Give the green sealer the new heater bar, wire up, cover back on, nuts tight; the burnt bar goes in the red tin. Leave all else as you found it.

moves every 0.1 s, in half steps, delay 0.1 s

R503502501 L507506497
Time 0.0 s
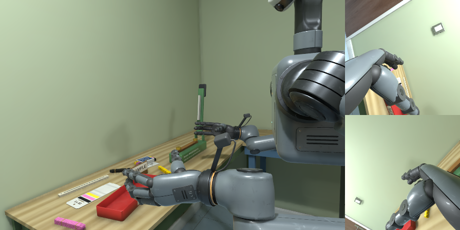C508 R535552494423487438438496578096t517487622i529606624m506607625r482607621e667549464 L486548371458490590588470538096t517513622i529394623m506393625r482393621e614555313

Lm500502500
Lm500519499r501511502
Lm500544486r504542495
R504500498 Li500501500m500555464r505563468
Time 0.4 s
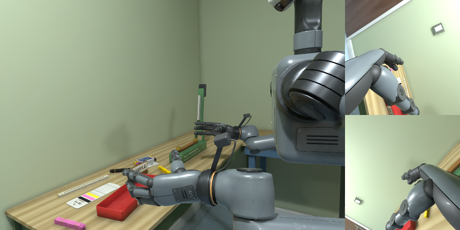C508 R535552494423487438438496578096t517487622i529606624m506607625r482607621e667549464 L486548371458490590588470538096t517513622i529394623m506398625r482395622e614555313

Lm500542457r504552450
Lr501525456
Lm500505486
Lm500502493r500501493
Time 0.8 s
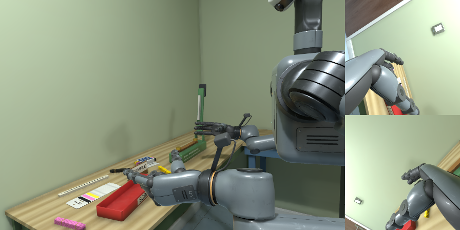C508 R535552494423487438438496578096t517487622i529606624m506607625r482607621e667549464 L486548371458490590588470538071t517513622i529395624m506456581r487460574e614555313

Lm500500495r500500495
Lr500499496
Rr501490501
Rr504458495
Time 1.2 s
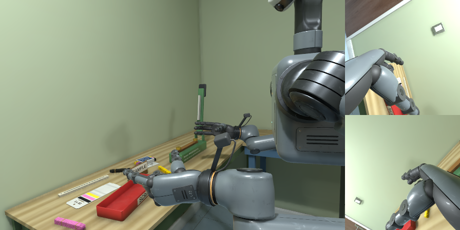C508 R535552494423487438438496578096t517487622i529606624m506607625r482607621e667549464 L486548371458490590588470538071t517513622i529395624m506456575r487460567e614555313

Rr505437468
Rr504448448
Rr501476454
Rr500496476
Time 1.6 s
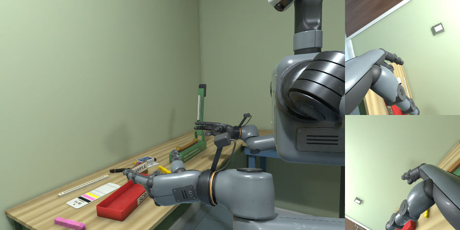C508 R535552494423487438438496578096t517487622i529606624m506607625r487541582e667549464 L486548371458490590588470538071t517513622i529395624m506456575r487460567e614555313

Rr500500492
hold
R503498501 L507500497e483504493
R503484501e489492514 L507488497e483492493
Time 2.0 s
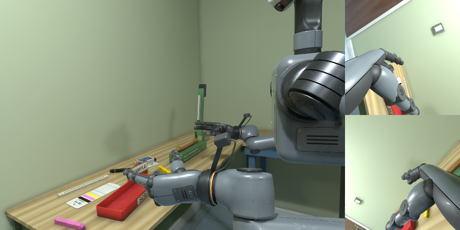C508 R535552494423487438438496578096t517487622i529606624m506607625r487540567e667549464 L486548371458490590588470538071t517513622i529395624m506456575r487460567e614555313

R502468499e489476514 L507472497e481474487
R504454498e490466516 L507460497e478462477
R504448498e493462517 L507452497e476460472
R504454500e490466516 L507458497e478464477
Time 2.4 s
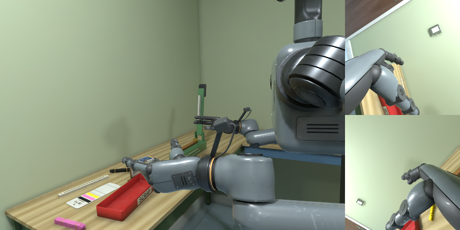C508 R535544494423487438438496578096t517487622i529606624m506607625r487540567e667543464 L486539371458490590588470538071t517513622i529395624m506456575r487460567e614549313

R503460501e487468515 L507464497e480466485
R503462501e487468515 L508466498e482466491
R503468501e486470513 L510470498e487470500
R504482500e486482513 L509486496e487482506
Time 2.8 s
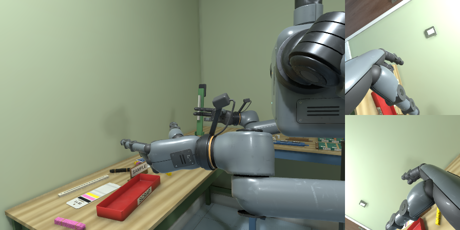C508 R535534494423487438438496578096t517487622i529606624m506607625r487540567e667533464 L486530371458490590588470538071t517513622i529395624m506456575r487460567e614539311

Le484498499
hold
R502502499
hold
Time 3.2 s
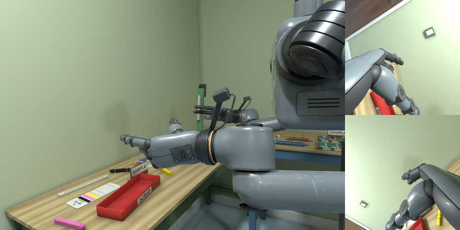C508 R535533494423487438438496578096t517487622i529606624m506607625r487540567e667530464 L486528371458490590588470538071t517513622i529395624m506456575r487460567e615536314

hold
B500500497
B500500489
B501500477
R504502500 B501500465
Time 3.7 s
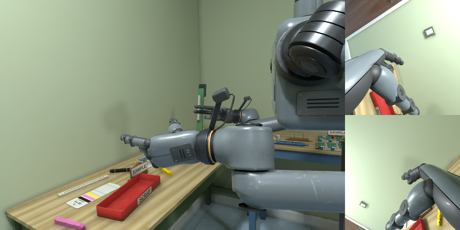C508 R536533494422487439439496579096t517487622i529606624m506607625r487540567e668530463 L485528372459490591588470537071t517513622i529395624m506456575r487460567e614536314

R505502502 L506506499 B501500455
B502500446
B502500438
B502500432
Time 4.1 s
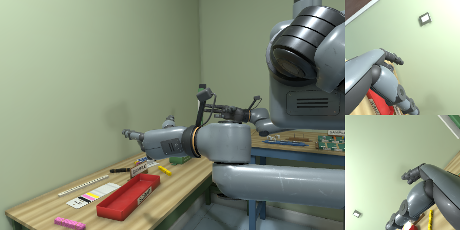C508 R547533501416487447447496585096t517487622i529606624m506607625r487540567e676530454 L484528385469490594592470527071t517513622i529395624m506456575r487460567e603536313

R504502500 L507506497 B502500426
L507506497500502500500 B501500418
B501500414
B501500414
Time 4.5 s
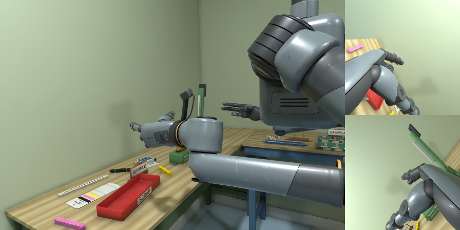C508 R572533512406487467468496595096t517487622i529606624m506607625r487540567e687530439 L484528413491490599595470506071t517513622i529395624m506456575r487460567e586536315

B502500418
B503500424
L504508494 B504500428
B503500433
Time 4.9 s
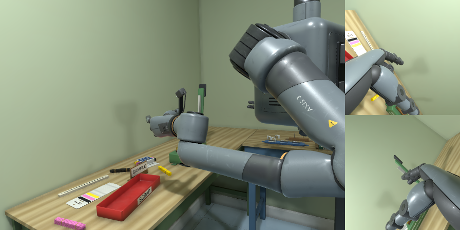C508 R599533515402487488489496599096t517487622i529606623m506607625r487540567e695530417 L492528438513490599594470485071t517513622i529395624m506456575r487460567e568536321

B502500441
B502500450
B502500459
R499502498 L502506490 B501500470
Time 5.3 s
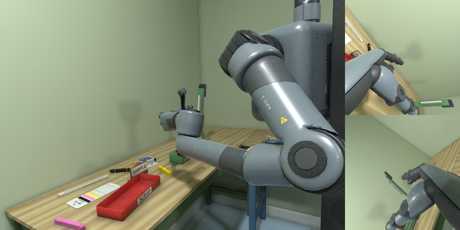C508 R624533514401487509510496599096t517487622i529606624m506607625r487540567e697530400 L503528461533490594589470465071t517513622i529395624m506456575r487460567e555536329

L500506491 B500500480
hold
R501500497 L502506490
hold
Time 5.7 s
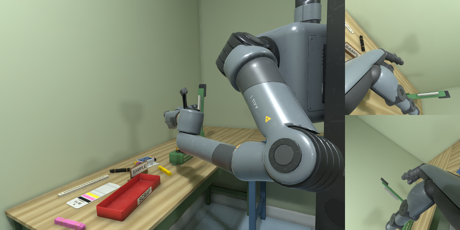C508 R631533513402487515516496599096t517487622i529606623m506607625r487540567e697530394 L507528467539490591587470460071t517513622i529395624m506456575r487460567e551536333

hold
hold
R503502496
hold
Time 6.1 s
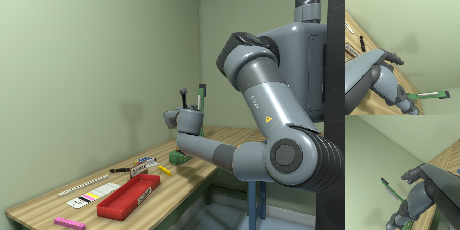C508 R631533513402487515516496599096t517487622i529606624m506607625r487540567e697530395 L507528467539490592587470460071t517513622i529395624m506456575r487460567e551536333

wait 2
R502502499
R503504505502502499500
R502510514503504496500
R502518528506508493500e502526541
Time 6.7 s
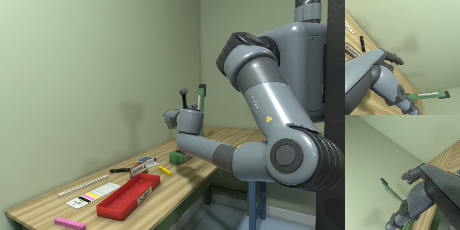C508 R631533514402487516517495598096t517487622i529606624m506607625r487540567e697531395 L507528466539490592587470460071t517513622i529395624m506456575r487460567e551536333

R502526541507512488500e500532551
R500534555508514485500e495538560
R499540567510516480500e491544571
R492546577510516475500e488546581
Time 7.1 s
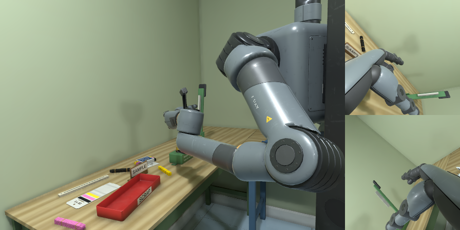C508 R630539524403495524524488596096t517487622i529606623m506607625r487540567e696535402 L507528466539490592587470460071t517513622i529395624m506456575r487460567e551536333

R486550586509516472500e481548591
R476554593509514467500e476544598
R467556598506512462500e471542607
R457556600505510455500e466536614
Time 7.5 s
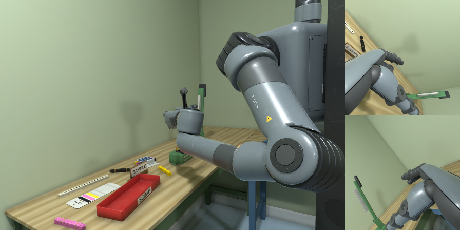C508 R626551544407514534529474592096t517487622i529606623m506607625r487540567e693544417 L507528466539490592587470460071t517513622i529395624m506456575r487460567e551536333

R448556600505504451500
R437550596505498449500
R435544591504494447500e447510622
R429534583505488445500e442502621
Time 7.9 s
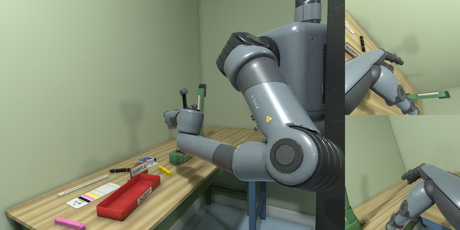C508 R614564566418544536518461590096t517487622i529606623m506607625r487540567e686549440 L507528467539490592587470460071t517513622i529395624m506456575r487460567e551536332

R422524573506480444500e439490620
R424514565508476443500e439478618
R425504556509472445500e438468611
R431494546509470449500e440462602
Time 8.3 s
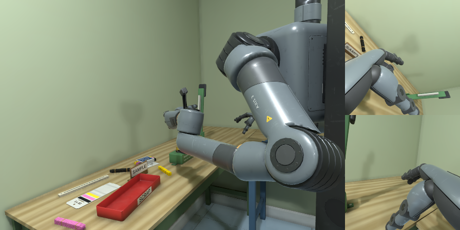C508 R598569581437573527486455588096t517487622i529606623m506607625r487540567e675548462 L507528466539490592587470460071t517513622i529395624m506456575r487460567e551536333

R436484537511468453500e441456595
R443476529512468459500e445452584
R451472523511468464500e447450574
R459470517511470468500e450452563
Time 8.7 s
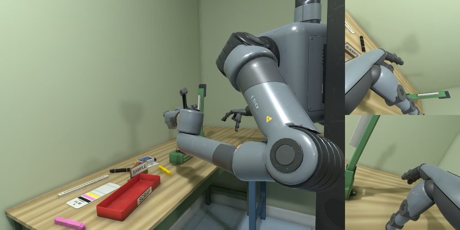C508 R585566589458588521452458577096t517487622i529606623m506607625r487540567e665540479 L507528467539490592587470460071t517513622i529395624m506456575r487460567e551536333

R468472511509474473500e456456552
R475474508509478478500e459460544 Le479510508
R484478503507482483500e465466534
R489484501506488488500
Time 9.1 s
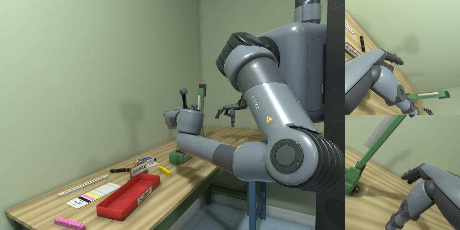C508 R579561592470593521433464565096t517487622i529606623m506607625r487540567e659532489 L507528467539490592587470460071t517513622i529395624m506456575r487460567e551536333

R495492498502494495500
hold
hold
R503500496
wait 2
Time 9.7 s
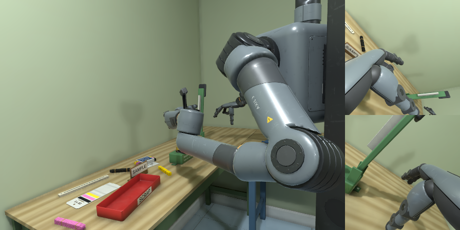C508 R578559593474594521427466559096t517487622i529606623m506607625r487540567e657529491 L507528467539490592587470460071t517513622i529395624m506456575r487460567e552536333

R504500494
hold
hold
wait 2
L501504493501500497500
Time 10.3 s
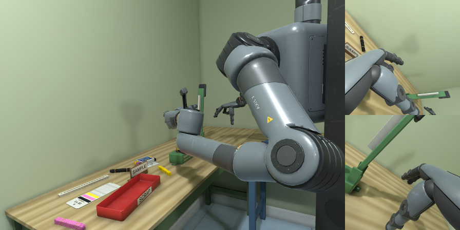C508 R578559592474594521427466560096t517487622i529606623m506607625r487540567e658529491 L507528466539490592587470460071t517513622i529395624m506456575r487460567e552536333

L495500494505498491500
L488494497510494484500
L479490499515490475500e471520518
L471486500519488466500e464520517
